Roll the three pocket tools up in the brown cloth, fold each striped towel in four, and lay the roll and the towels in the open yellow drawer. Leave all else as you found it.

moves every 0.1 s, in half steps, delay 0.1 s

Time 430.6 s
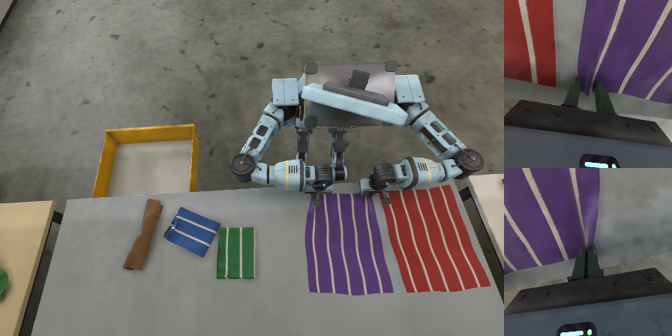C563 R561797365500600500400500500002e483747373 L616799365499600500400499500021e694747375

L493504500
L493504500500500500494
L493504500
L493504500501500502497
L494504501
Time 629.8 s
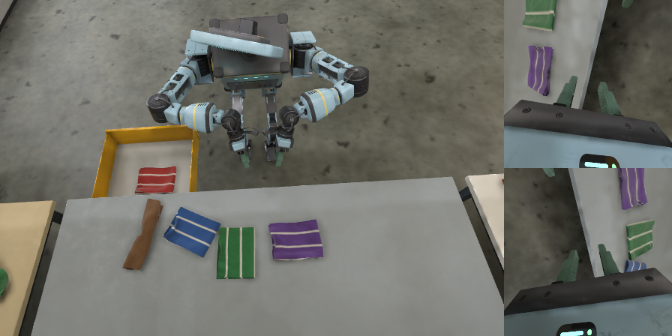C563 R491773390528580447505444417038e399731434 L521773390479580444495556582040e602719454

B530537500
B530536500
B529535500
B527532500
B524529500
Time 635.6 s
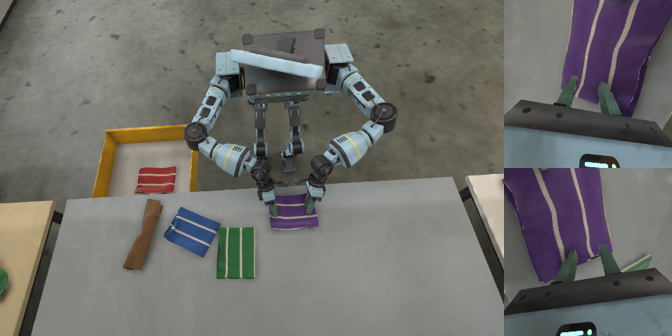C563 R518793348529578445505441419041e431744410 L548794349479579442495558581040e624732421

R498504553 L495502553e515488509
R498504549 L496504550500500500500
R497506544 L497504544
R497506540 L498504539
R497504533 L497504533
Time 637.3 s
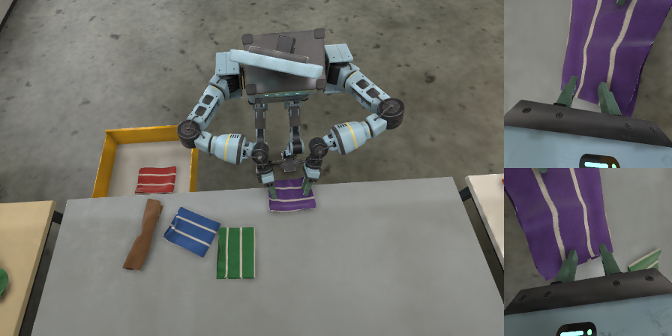C563 R517793365528578445505441419041e425744413 L547794367479579442495558581040e629730424

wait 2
R500494500500500500503 L500492500500500500503
R499482498497500499505e500484500 L502482499497500499506
R499474498496500500500 L502474499494500499500
R498470501493500500506 L501470502493500500506e500482504
R497472511487500499500 L497470511487500501500
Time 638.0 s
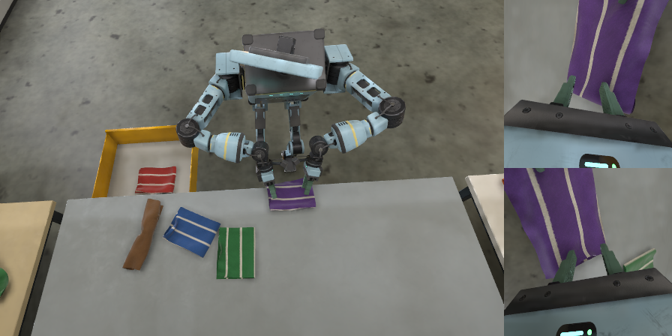C563 R517789365529577443505439421052e425741413 L547789367479577439495561579052e630728425

R498474527481500500506 L497474525481500500506
R498480549478500499500 L498480546480500498500
R498482565478500499506 L496480561477500498507
R496490569477500500500 L494488565475500497500e499502498
R498496565474500500506 L495498560475500497505
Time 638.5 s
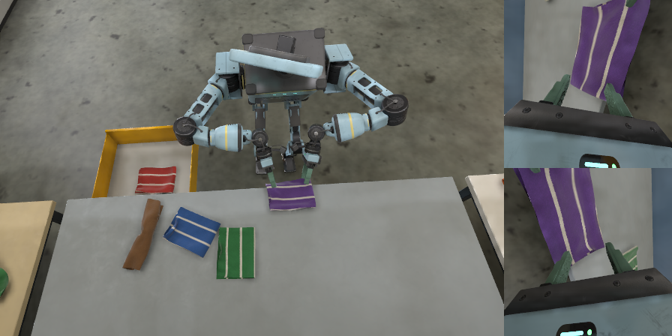C563 R516783378529564429504425435064e422742415 L546784380480563425496576565065e632727426

R498514558474500500500 L495514553475500497500
R499532550474500500503e515538493 L495528545473500498504
R500546533477498500500 L498544530476500499500
R500552514478498499500 L499552513480500498500
R499558503481500500500 L501556502483500499500e478554488
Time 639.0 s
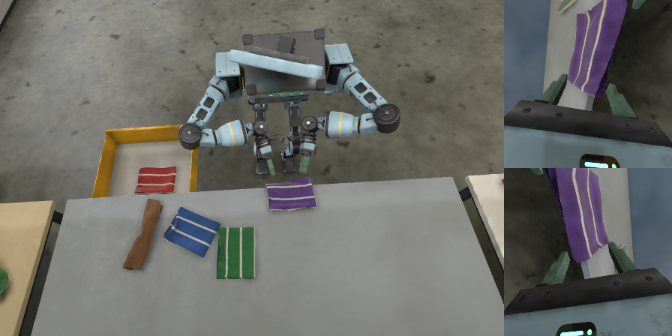C563 R515792389531545416503412453073e424753414 L546792390481545413497588547074e626739421

R499554498486500500500 L499554498486500500500e482546490
R499534498493500500500 L500534500
R500512500498500501503 L500512500
hold
hold
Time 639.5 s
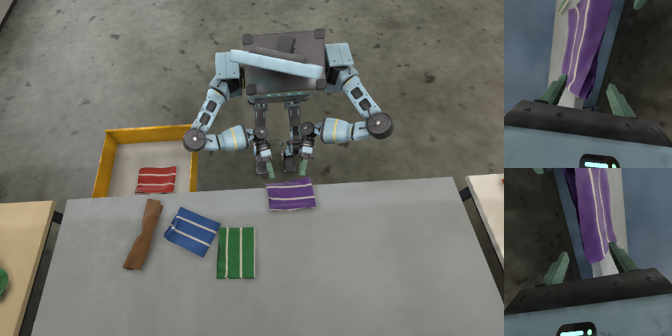C563 R515799389530540413503409459076e426759415 L546799390481540410497591541074e624746420

hold
hold
R500504486 L501504487
R501508471 L503508475499500498503
R499508465 L502508466
R499506465e499490498 L504508465
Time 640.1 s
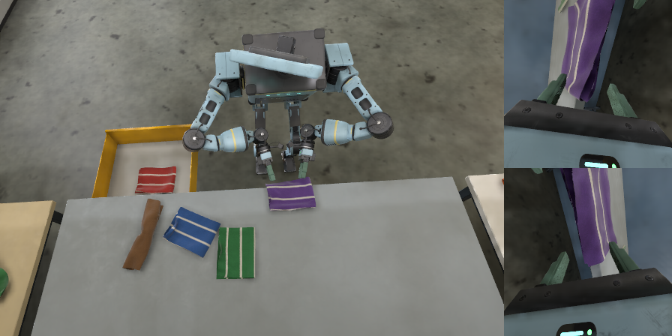C563 R515800384530540413503409459076e425759415 L546801385481539410498591541077e624746421

R500502467e501488497 L503504467
R501500468500500500497e499492498 L502502470500500500496
R501500471e500496500 L501498471
R501500476500500500497e499492498 L501498476500500500497
R502498485 L502498485
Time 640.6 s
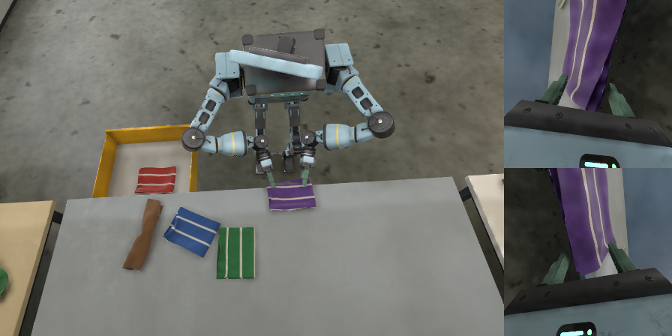C563 R516801376530540413503409459070e425757414 L547801377481539410498591541070e625744421

R501498494500500500496 L501500494500500500496
R500496504 L499496503
R499494510499500498496 L499494510500500500496
R497492511 L499492513
R499494510500500500495 L499492510500500500495e499490498
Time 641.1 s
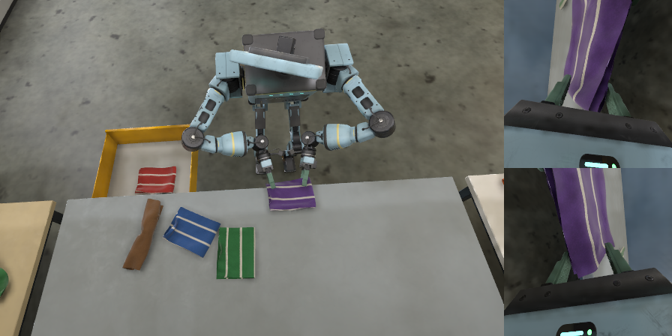C563 R516800377531539413502409459062e424756414 L547800378481539410498591541062e626744421

R501494509 L498494508
R501494509500500500494 L500494507500500500494
R500492507 L500494507
R499492506500500500494 L500492507500500500494
R500492504 L499492506
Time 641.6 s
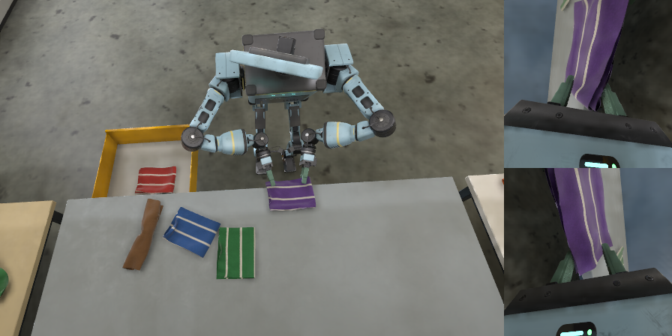C563 R516798379531539413502409459045e424756414 L546798380481539410498591541045e626743421

R499490503500500500496 L499490503500500500496
R501490502 L500488500
R500488500500500500497 L502488499500500500497
R501486497 L501488497
R501486494 L500486496
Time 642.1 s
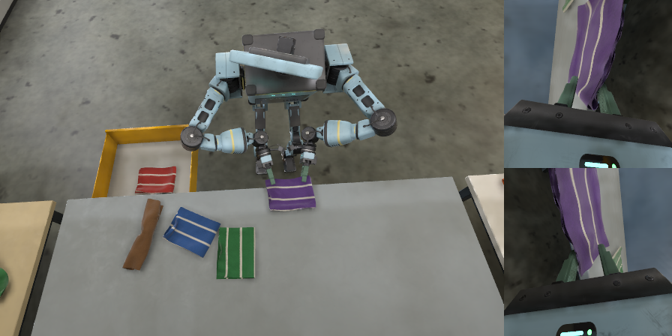C563 R516795379531539413503409459038e424754414 L547795380481540410498591541038e626741421

R500488493 L499486494
R500488493 L500490493
L501494494
R500498500500500500497 L502498499500500500497
R500500500500500500497 L500500500
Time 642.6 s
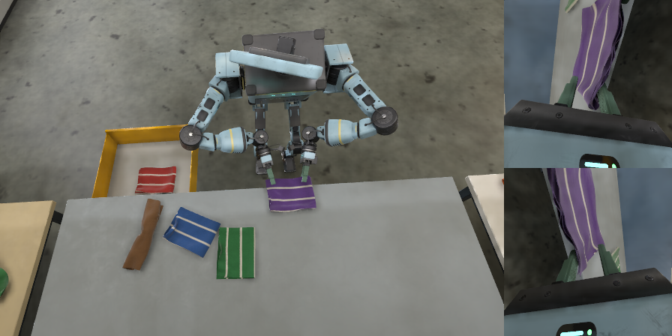C563 R516792378531539413503409459035e424753414 L547793379481540410498591541035e627739422

hold
hold
hold
R500504500500500500494 L498502501500500500494
R499506503500500500487 L499506503500500500487
R499508503e502498499 L499508503
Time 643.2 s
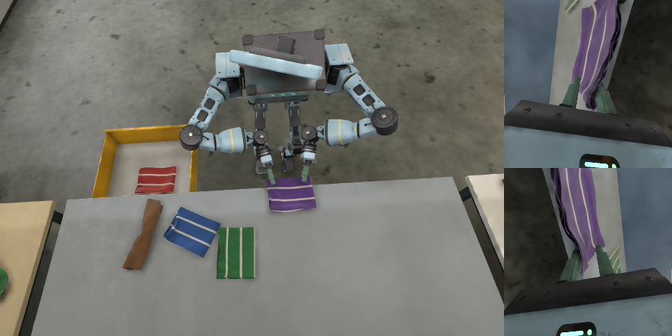C563 R516793378531539413502409459022e424753414 L546793379481540410498591541022e627740421

R499510503500500500493 L501508502500500500493
R499510503 L502510503
R500512504500500500494 L500512504500500500494e496504498
R500510504 L499510503e496502498
R499508503500500500495 L499508503500500500495e499502498
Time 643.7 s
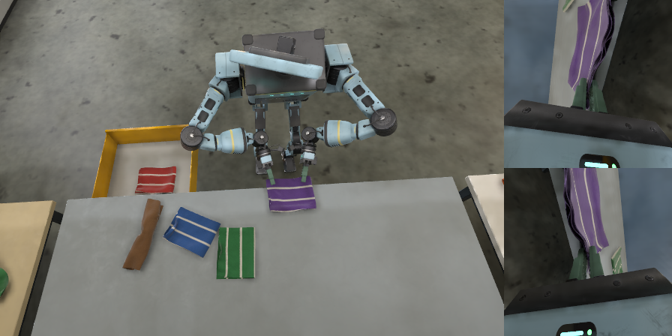C563 R516796379531539413502409459007e424754414 L546796380481539410498591541008e626741421

R501506502 L499506503
R501504502 L499504503
L500502500
L500500500
R500492496504500500500 L500492496503500501500
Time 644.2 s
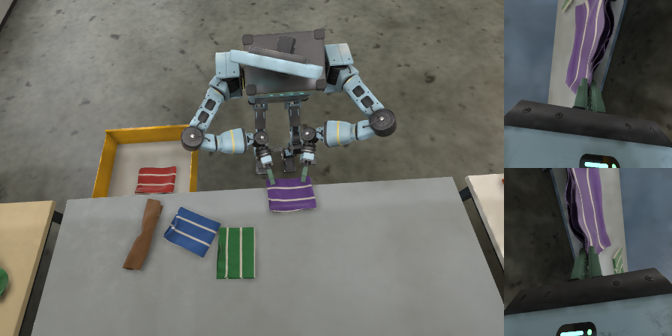C563 R516796379531539413502409459004e424755414 L546797380481540410498591541004e626742421

R500480493507500500500 L500480493507500500500
R500466488510500501500 L503468489510500501500
R501460487510500501500 L501460487510500501500
R500460486509500499500 L500460486510500501500e505458508
R500466488507500500500e492482503 L500466488508500502500e505462508
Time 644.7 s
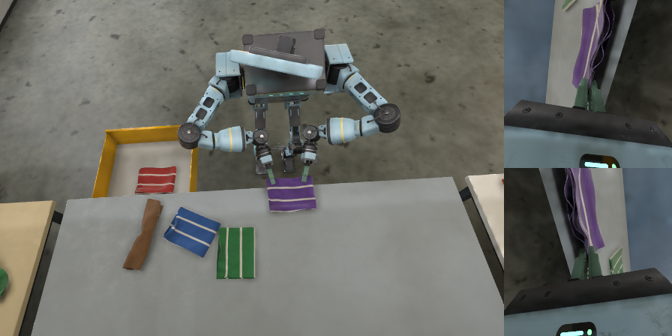C563 R516788376531546417503412452004e423748414 L547789377481546413497588548004e628733423

R500480493504500500500e497476499 L500480493506500501500
Re503482498
R502498499
R500500500 L500500500
hold
R499498498503500501500 L499498498
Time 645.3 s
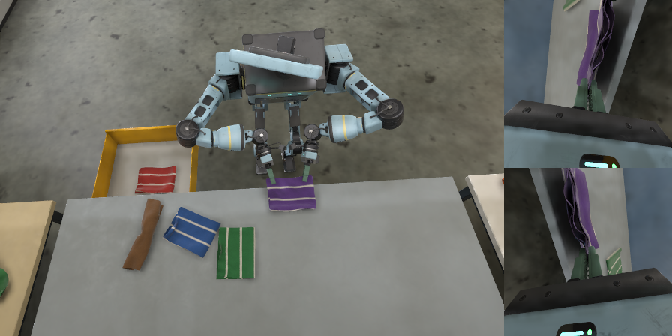C563 R516786375531548418503413451004e423745414 L547786377481548415497587550004e629730424

R499488491507500500500 L502490492507500500500
R501476483513502501500 L502478485514500500500
R502466477517500501500 L502464477517500501500
R503458475519500500500 L502460473517500501500
R500454474516500499500 L502456473517500501500
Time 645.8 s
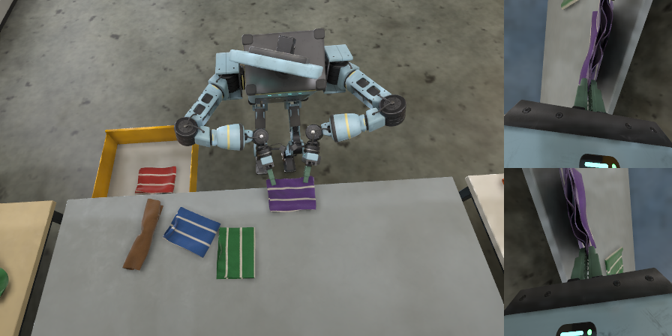C563 R516780372530556423504419442004e422738414 L547780373480556420496581558004e630723426

R502454473516500499500 L502454473517500501500
R500454474519500500500 L503454475520500502500e497456514
R502454477522500501500 L502456477520500502500e494458513
R502454480523500500500e511460503 L502456480523500502500e494478506
R501456483523500500500 L501456483524500501500e494470509
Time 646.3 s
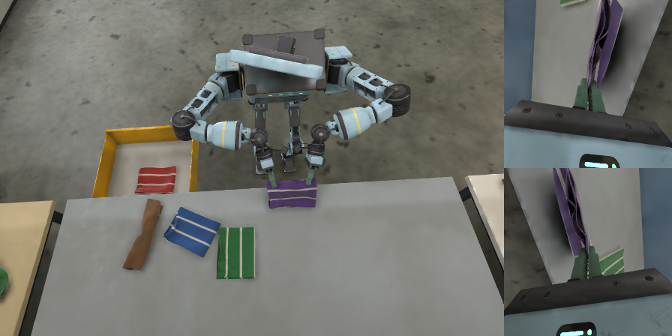C563 R516768365529569434505430429004e424728415 L547768366480569431496570571004e630714429

R501458487523500500500 L501460487523500502500e488468507
R501464494523500502500 L500464493523500502500
R502466499520500502500 L499468498520500502500
R501472502516500499500 L499470503517500501500
R499476503514500500500 L499476503514500500500
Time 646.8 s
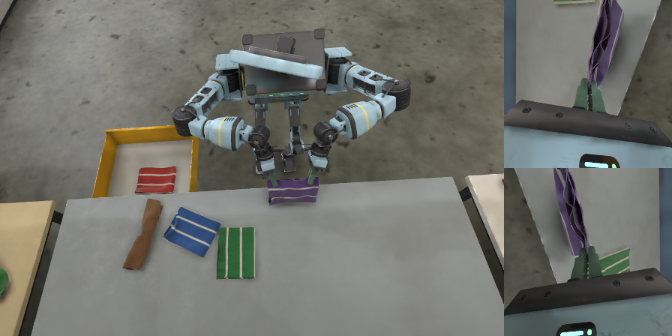C563 R517758363528581449506445416004e427722415 L547758364478581446495555584004e627708430

R498482501514500500500 L499482503513500501500
R500488500 L501490502
L500498500504500500500
L500500500
hold
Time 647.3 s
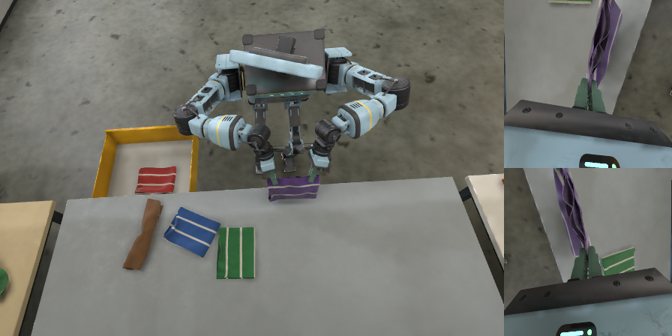C563 R517754363528585455506452413004e429721414 L547755364478585452495548588004e626708430

hold
hold
hold
hold
hold
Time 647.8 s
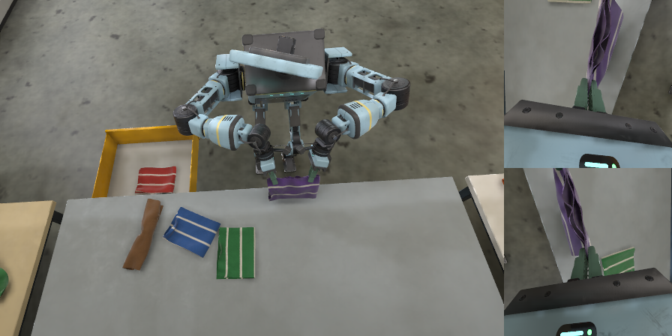C563 R517755363528585455506452413004e429721414 L547755364478585452495548588004e626708430

hold
hold
hold
hold
B498498500
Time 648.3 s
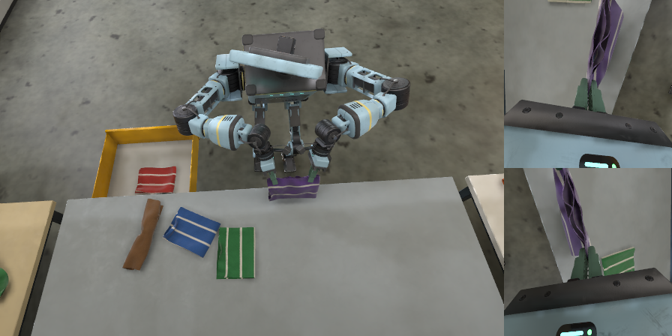C563 R517755363528585455506452413004e429721414 L547755364478585452495548588004e626708430

B494494500
B489488500
B484482499
B480477499
B476474499
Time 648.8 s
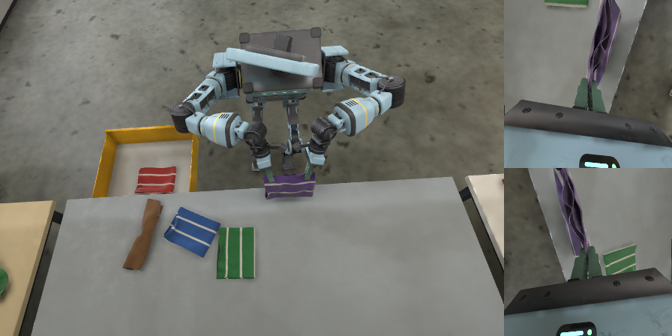C563 R510755368528585455506452413004e421721421 L541755369478585452495548588004e618708436

B472470499
B469467498
B467465498
B467464499
B467463499
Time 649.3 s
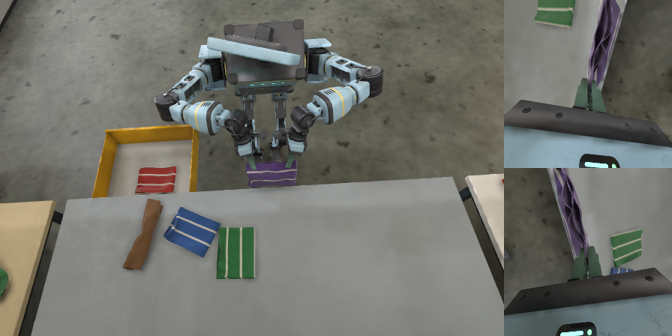C563 R491755383528585455505452413004e401721437 L522755384478585452495548588004e599708451

B467464499
B468466498
B471469499
B474472499
B478476499
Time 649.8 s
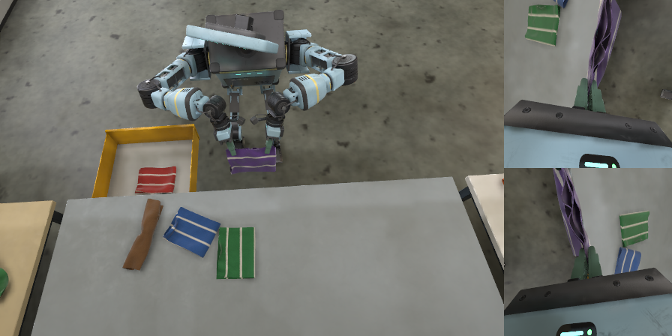C563 R471754399528585455505452413004e382721453 L502755400478585452496548588004e580708466

B482480499
B487485499
B492491500
hold
B499498500
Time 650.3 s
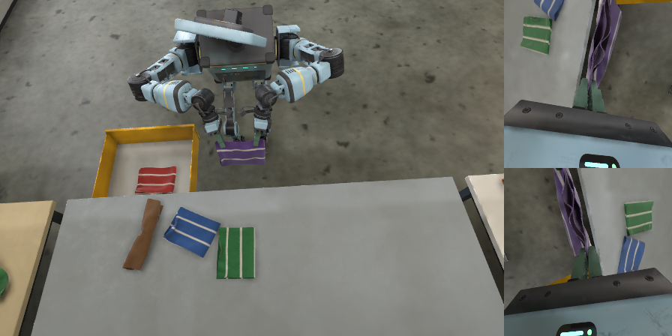C563 R462754406528585454504452413004e375721459 L493755407478585453496548588004e572708471

B500497500
B500493500
B500490500
B499487500
B499485500
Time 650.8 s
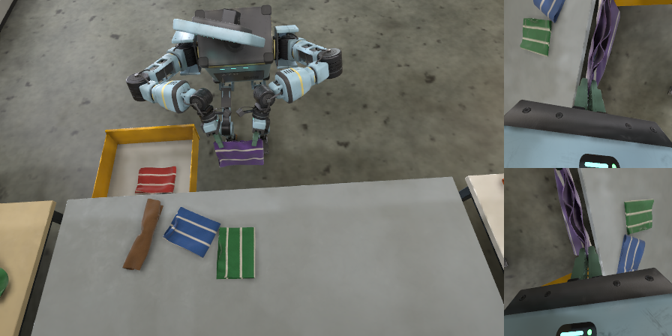C563 R459755406527585455504452413004e371721459 L490755407478585453496548588004e568708471

B499482500
B500480499
B500477499
B500475500
B499473500
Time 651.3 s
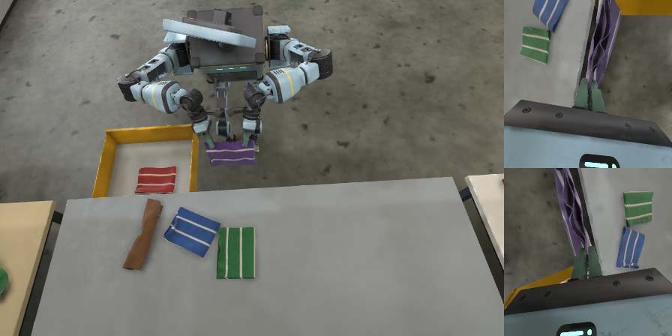C563 R448755406527585455504452413004e359721458 L479755406477585453496548588004e557708471

B499471500
B499469500
B500468500
B500466500
B499464500
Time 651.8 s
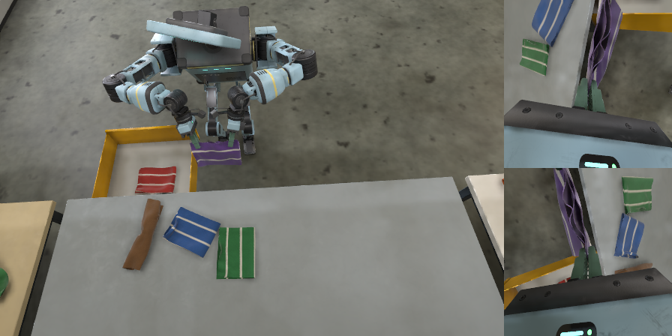C563 R432755405527585455504452413004e342721458 L462755406478585453496548588004e540708470

B499463500
B499462499
B499462499
B499461500
B499460500
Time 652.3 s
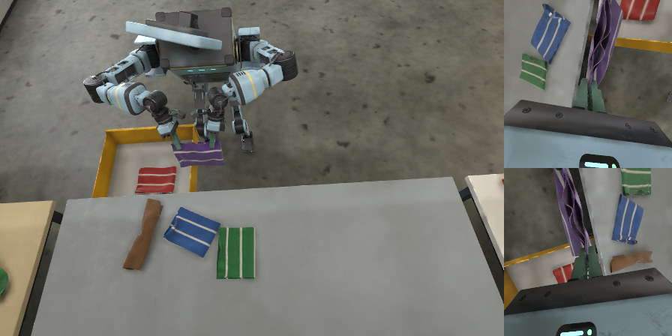C563 R411755405527585455504452413004e322721458 L442755405477585453496548588004e519708469

B499460500
B499460500
B500460500
B500460499
B499461499
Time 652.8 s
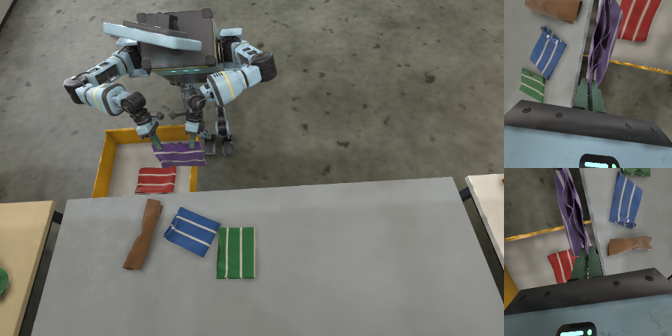C563 R389755404527585454504452413004e300721457 L420755405477585453496548588004e497708469

B499462500
B499463500
B499464500
B499465500
B499466500
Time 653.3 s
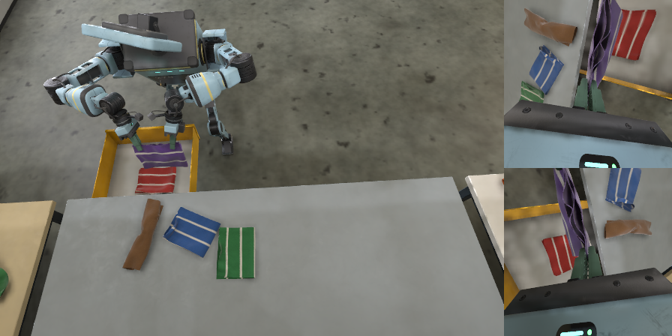C563 R369755404527585454504452413004e280721457 L400755404477585453496548588004e477708468

B500468500
B500470500
B499472499
B499474499
B500477500
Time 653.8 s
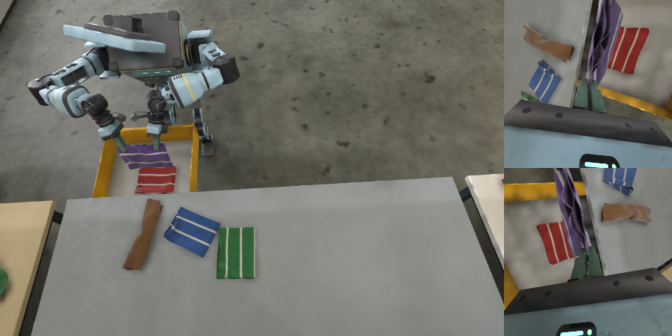C563 R352755403527585454504452413004e264721456 L383755404477585453497548588004e461708468

B500479500
B500481500
B499484500
B499487500
B500489500
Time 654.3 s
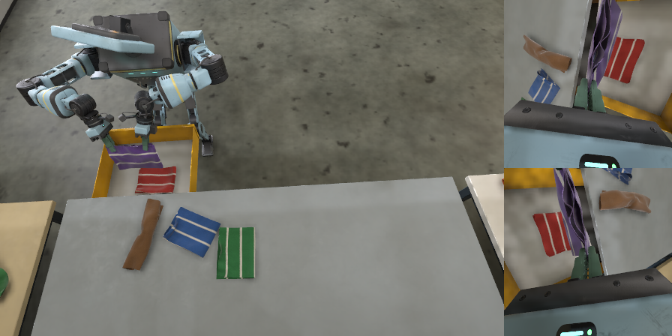C563 R341755403527585454504452413004e254721456 L372755404477585453497548588004e452708468

B500492500
B500494500
hold
hold
hold
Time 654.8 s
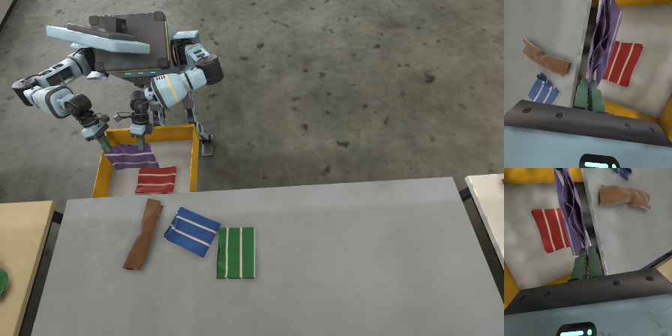C563 R338755403527585454504452413004e251721456 L369755404477585453497548588004e449708467

hold
hold
hold
hold
hold
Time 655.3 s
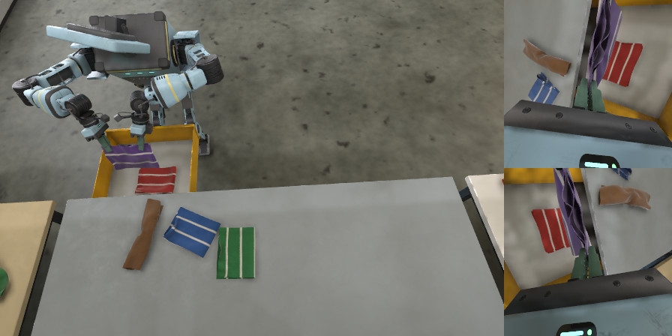C563 R338755403527585454504452413004e251721456 L369755404477585453497548588004e449708467

R500516493 L502516492
R502534485503500501500 L502534485503500501500
R504548476 L504548476
R504554472503500501500 L505552473
R502558473 L505558473502500499500
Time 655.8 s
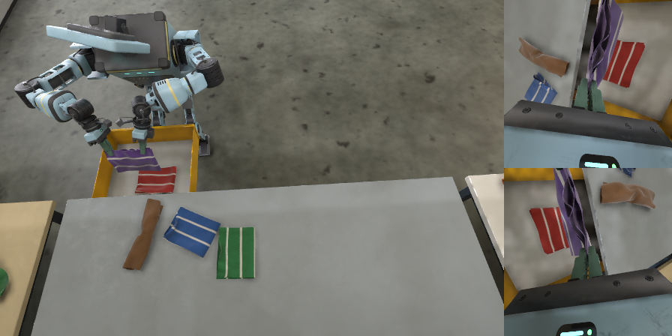C563 R339762399527585456504453412004e253726454 L370762400477586454496547588004e448713465

R502560473503500501500 L505560473e490526485
R501560476 L503558475503498501500e493524488
R501558478 L502556477e491528486
R501556478503500501500 L502558480e491530486
R501556478 L502558480502500499500e490528488
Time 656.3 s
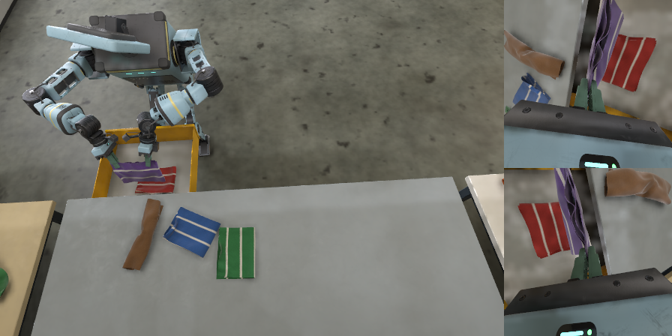C563 R340778392527586457504455411004e256734451 L371778393477586455496545589004e446721461

R500558481 L502558480
R499558484e508524495 L501556483
R497554488 L500552488503500501500
R499548494 L502548492
R500542496 L501544497500500500500
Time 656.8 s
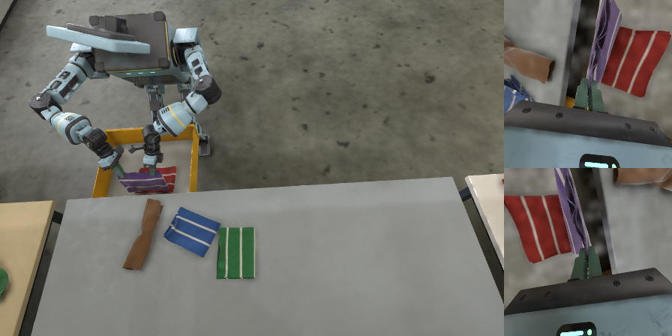C563 R340793388527587458504456410004e258741450 L371793388477587457496543590004e443729457

R499538498498500501500 L501538502497500499500
R499536503 L501536502496500500500
R499536506496500500500 L501534502496500500500e499510498
R499536510494500499500 L499536510494500499500
R497538518493500500500 L498536520493500500500
